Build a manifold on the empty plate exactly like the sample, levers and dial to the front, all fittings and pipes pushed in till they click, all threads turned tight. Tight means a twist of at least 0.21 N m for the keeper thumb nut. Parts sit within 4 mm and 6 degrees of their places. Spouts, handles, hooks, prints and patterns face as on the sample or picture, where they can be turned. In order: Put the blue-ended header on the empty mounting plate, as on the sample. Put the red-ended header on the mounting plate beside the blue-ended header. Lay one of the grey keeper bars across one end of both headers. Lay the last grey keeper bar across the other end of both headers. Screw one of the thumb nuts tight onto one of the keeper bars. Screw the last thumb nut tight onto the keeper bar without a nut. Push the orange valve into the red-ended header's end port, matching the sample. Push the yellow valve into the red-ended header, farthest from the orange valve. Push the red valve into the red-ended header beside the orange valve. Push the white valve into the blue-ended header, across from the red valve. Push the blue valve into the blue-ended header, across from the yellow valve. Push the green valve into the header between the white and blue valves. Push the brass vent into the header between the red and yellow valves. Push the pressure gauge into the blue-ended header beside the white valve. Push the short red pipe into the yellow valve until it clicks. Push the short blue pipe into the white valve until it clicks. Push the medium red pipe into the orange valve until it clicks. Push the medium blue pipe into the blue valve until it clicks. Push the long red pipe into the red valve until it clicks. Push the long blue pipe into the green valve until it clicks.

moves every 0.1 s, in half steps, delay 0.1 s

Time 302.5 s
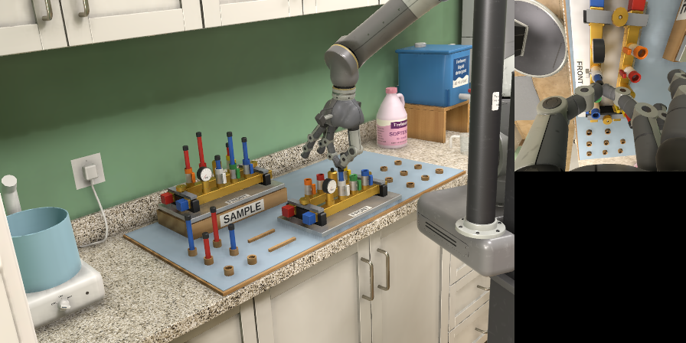C518 R549611600493599508435489575000t500492674i530604672m500510678r470601673e622494543

R496464496t500482502i500516489m500514501r500516489
R477446485500496500500i500513490r500515488
R449458465500490500500i500507494m500512502r500510492
R425486453499486498500
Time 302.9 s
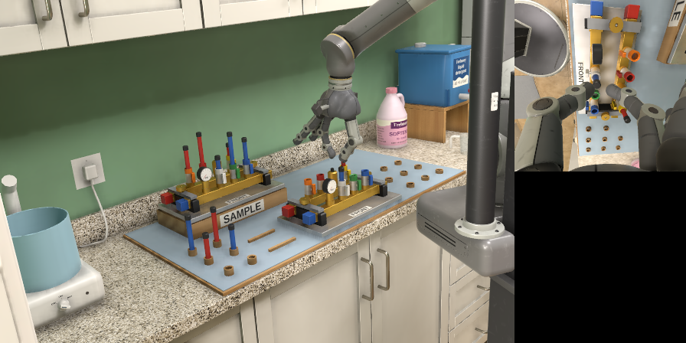C518 R545604597493600507433490574020t500477676i530622659m500521678r470620660e622494539

R414504450497486499500i500503497e482510565
R415508447497486499500
R417508446500486500500
R413512443500486500500
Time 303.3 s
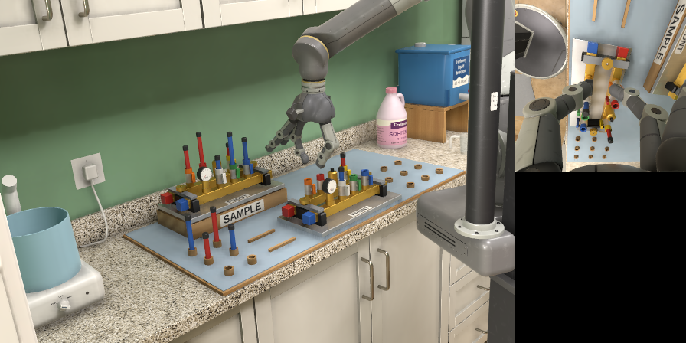C518 R527604586494600505425492566026t500474676i530622659m500524678r470625657e618496551

R411512444498486501500
R415510447498484501500
R417510446500484500500
R416510444500486500500
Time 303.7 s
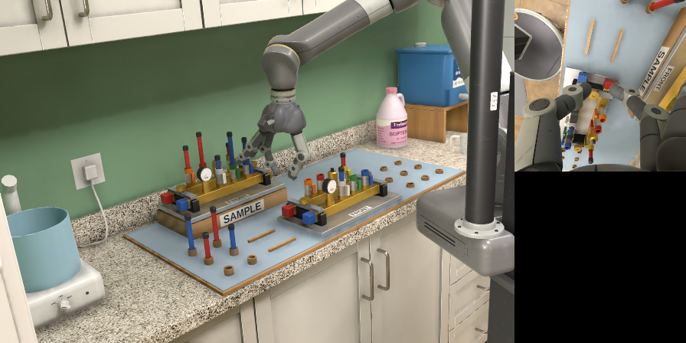C518 R508606574495600504418493557026t500474676i530622659m500524678r470624657e606502563

R414512445498486501500
R415512447498486501500
R415510447500486500500
R415510447501484502500
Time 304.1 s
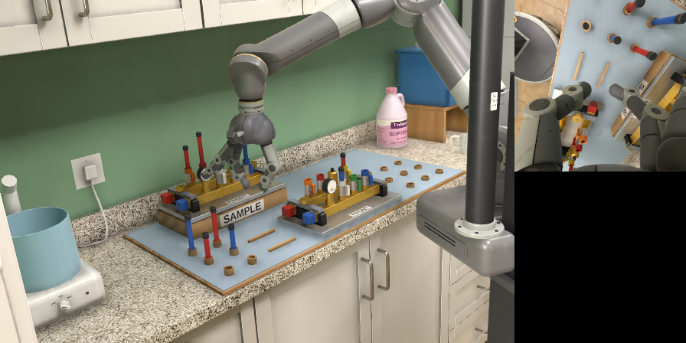C518 R489609562495600503413495548026t500474676i530622659m500524678r470624657e589510568

R417510446499484503500e424550496
R417512448498486501500e423554490
R418520449500486500500e422556479
R429534453501488502500
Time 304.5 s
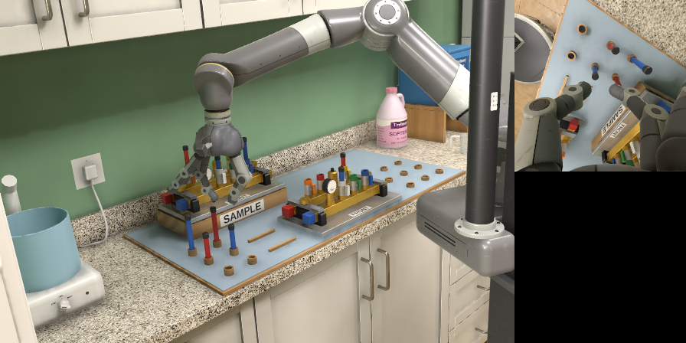C518 R470611550496600502408495538026t500474676i530622659m500524678r470624657e571522566

R452552466501492502500
R472556485499496503500
R488542495499498503500
R497524499
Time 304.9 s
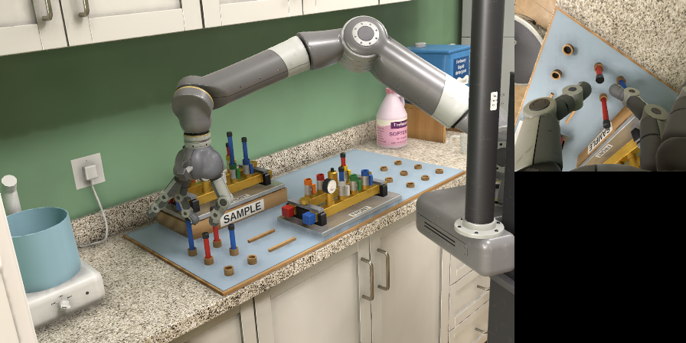C518 R461621544496600502406496533026t500474676i530622659m500524678r470624657e558532563

R502510499
hold
hold
hold
R501512502
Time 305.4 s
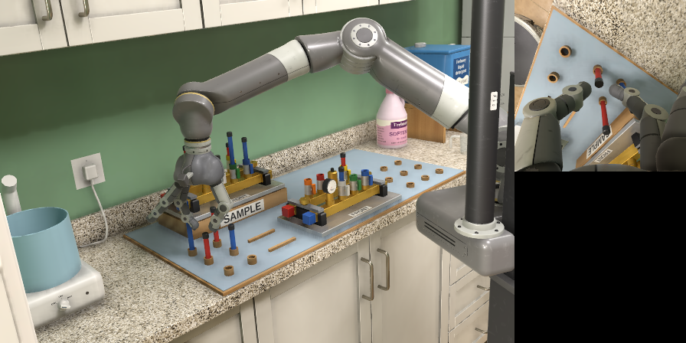C518 R460624544495600502406495533026t500474676i530622659m500524678r470624657e558533563

R501524502
R500528500
R500524500
R502516499
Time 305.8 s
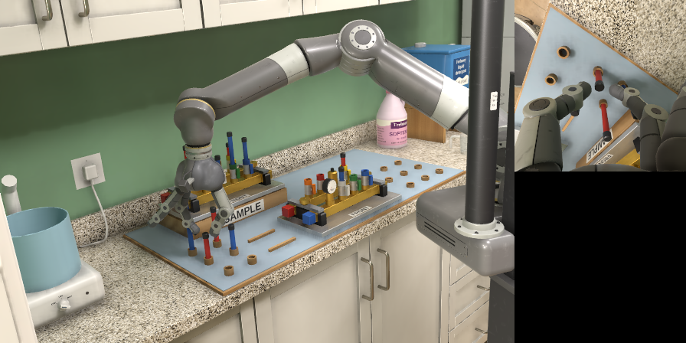C518 R460628544495600502406495533026t500474676i530622659m500524678r470624657e557534564

hold
hold
hold
R500498500500498500500t500505500i500503497m500495500
hold
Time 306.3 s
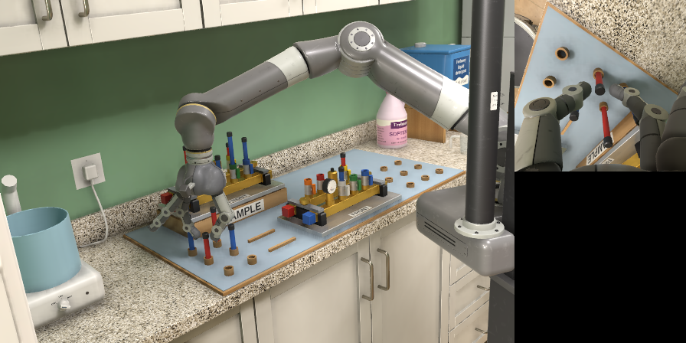C518 R460630544495600502406495533026t500474676i530622659m500524678r470624657e557535564

R500500500t500505500m500495500
Rt500505500i500503497m500495500
Rt500505500m500495500
Rt500503499i500503497m500495498
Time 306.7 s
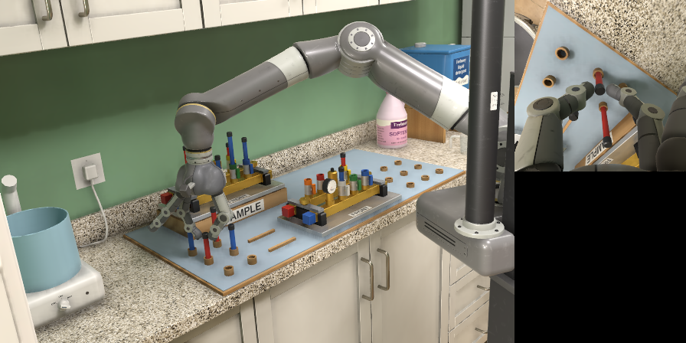C518 R460630544495600502405495532016t500480676i530621660m500518678r470624657e557535564

Rt500509496i500501499m500485494r500495504
R500498500t500515493i500497502m500476488r500493506
R500488500t500517492i500494505m500474487r500493506
R503472501500502500500t500518492i500493505m500473487r500492506
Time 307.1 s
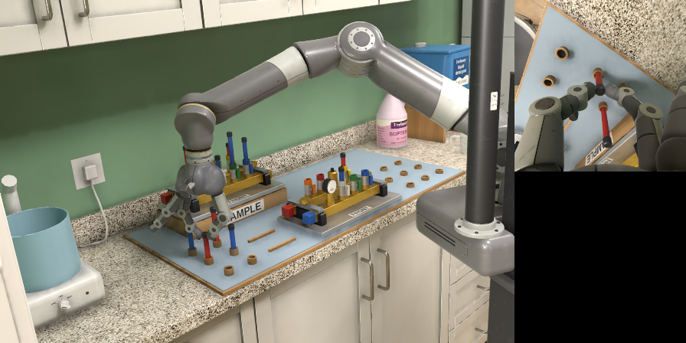C518 R460630544495600502405495532011t500482675i530620661m500516678r470622659e557535564

R504448503i500495503r500492506
R507426505t500517493i500496503r500492506e519476497
R518414518i500493504r500492505
R534416532i500493504r500492505
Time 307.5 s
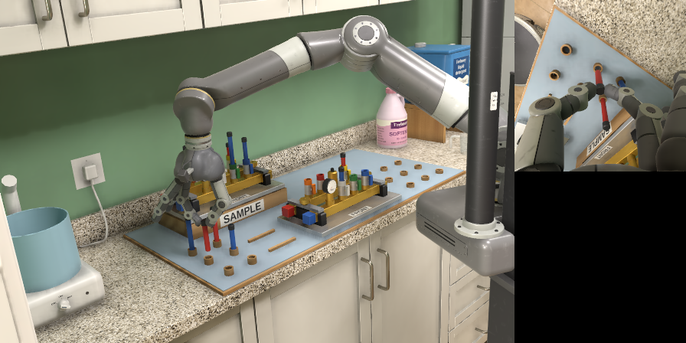C518 R461620545495600502406494533009t500483675i530610668m500515677r470612667e559531563

R552434550i500496502r500493504
R565456561500500500500i500495502r500492504
R571472569i500495503
R574480570500500500500i500494503r500495503
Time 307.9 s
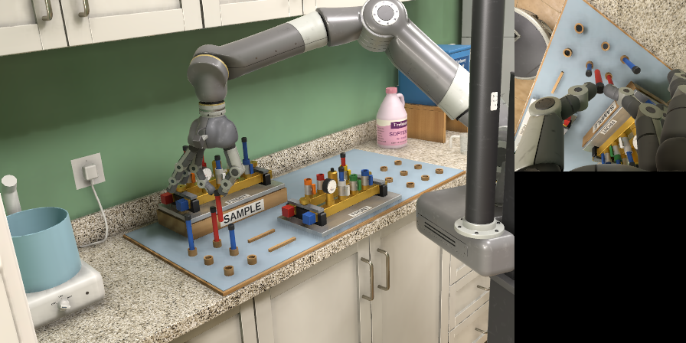C518 R471605554494600502406494533009t500483675i530603672m500515677r470602673e572521566

R574486570i500495502r500495502e573464524
R576486569e573468519
R575486572500500500500i500497501e570468509
R575486572e568470501
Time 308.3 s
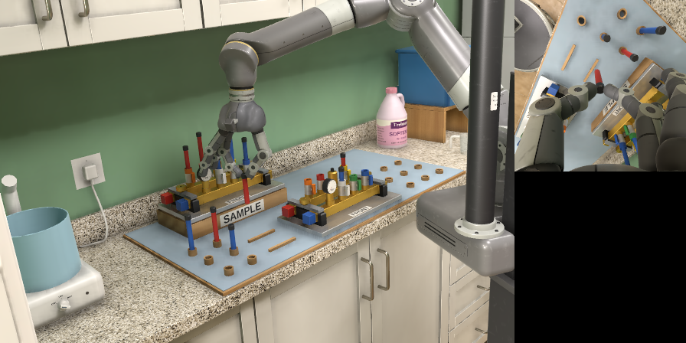C518 R487601570493600502406493533009t500483675i530596676m500515677r470595676e589512571

R574484570e566472498
R574486570e562474493
R574486570502500499500e559476488
R574486570
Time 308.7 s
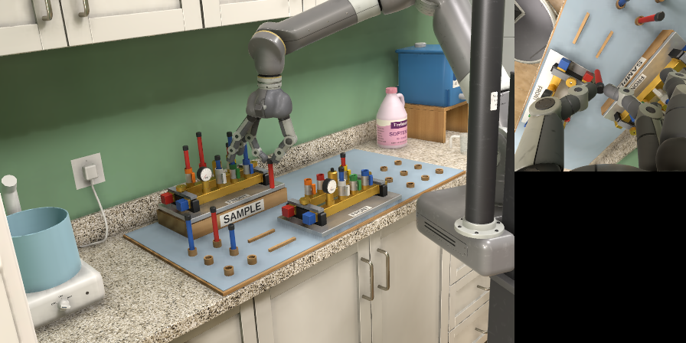C518 R504598585492600502406492533009t500483675i530595676m500515677r470595676e604505570

R574486570500500500500
R571488569
R561508559
R547530544
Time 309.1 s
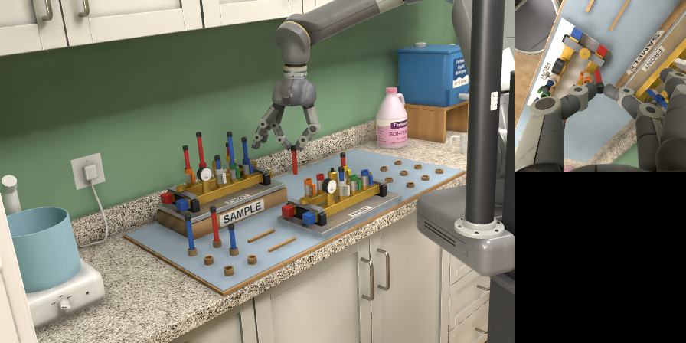C518 R520595601491600502406491532009t500483675i530595676m500515677r470595676e615501566

R525536523
R509528509
R500516500
hold
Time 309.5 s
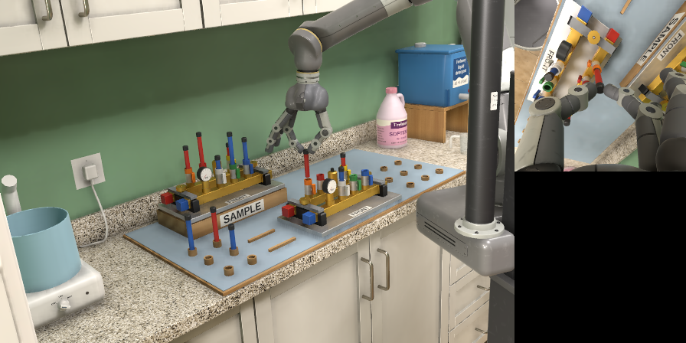C518 R526602607492600502406492532009t500483675i530595676m500515677r470595676e618501567

hold
hold
R502506504
R504514507498500501500
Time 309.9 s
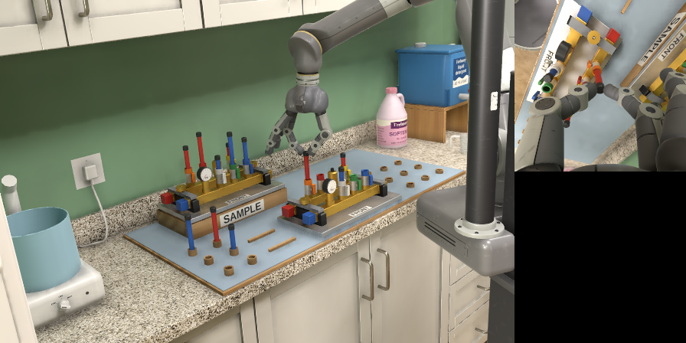C518 R526603607492600503406492532009t500483675i530595676m500515677r470595676e617501568

R503518505
R501516502
R500516500
R500516500
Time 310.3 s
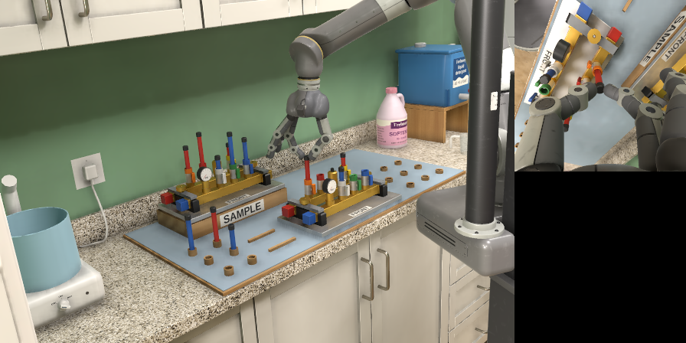C518 R527606608492600502406492532009t500483675i530595676m500515677r470595676e617502570

hold
R500512500
hold
hold
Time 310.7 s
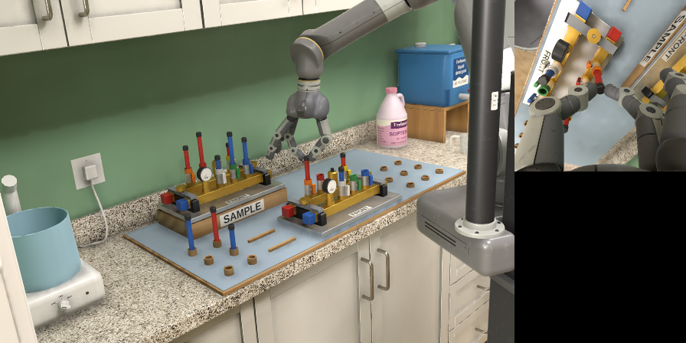C518 R527607608491600502406491532009t500483675i530595676m500515677r470595676e617502570

Rt500512495m500479491
Rt500504499m500493498
Rt500499500m500501500
Rt500497500m500501500
R500502500t500497500m500501500
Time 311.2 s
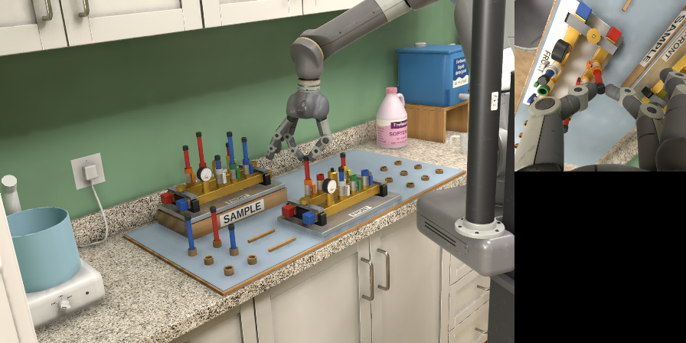C518 R527607608492600502406491532011t500483675i530595676m500518678r470595676e617502570

R499484498
R501470497t500499500
R499466498
R498472496501500502500
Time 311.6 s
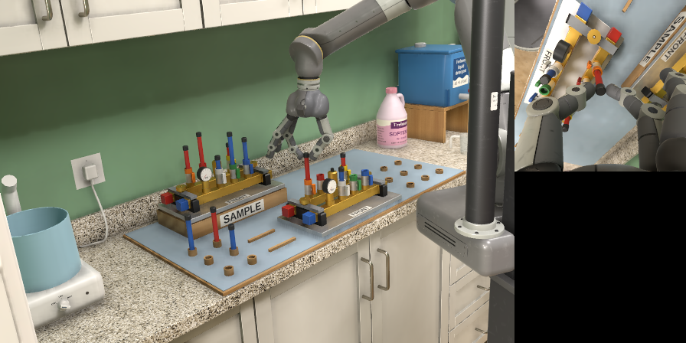C518 R527605607492600502406491532015t500480675i530595676m500518678r470595676e617502569

R498482496503500501500
R498492496
R499498498t500499500i500512494m500501500r500512494
Rt500498501i500517491m500502500r500520489
